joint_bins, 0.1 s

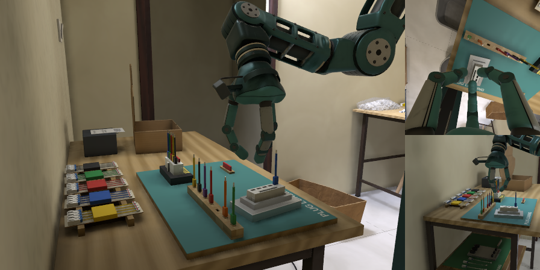R joints 12 19 90 42 -108 99, 483 -17 146, -1 0 -100, -13 -99 0, 22, tips 0 -20 153, 17 10 152, -17 10 153. Torso joints 800. Base. Camera 779 470 302, -36 -91 -21, -93 37 -1

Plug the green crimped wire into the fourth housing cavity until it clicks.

123 140 105 125 131 116 39 128 128 128 128 128 128 128 128 128 128 128 128 128
